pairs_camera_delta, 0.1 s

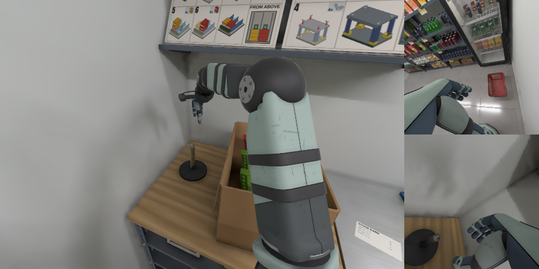R -18 -69 694, 0 84 54, -26 -52 82, 46, tips 13 10 104, 18 69 106, 3 68 106, -10 69 102. L -433 279 -219, -30 67 68, -29 -74 60, 81, tips 13 10 103, 18 -89 104, 3 -89 105, -11 -90 102. Base. Head -47 33. Camera 1575, 0 -84 -54

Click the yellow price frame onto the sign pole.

R: position x=+4 y=-18 z=-21 rotation rx=-0.1 ry=+0.0 rz=-0.1 grip=-1 thumb thumb_x=+0 thumb_y=-1 thumb_z=+0 index index_x=+0 index_y=+0 index_z=+0 middle middle_x=+0 middle_y=+0 middle_z=+0 ring ring_x=+0 ring_y=+0 ring_z=+0 | L: position x=+0 y=+0 z=+0 | base forward=+0 left=+0 turn_left=+0.0
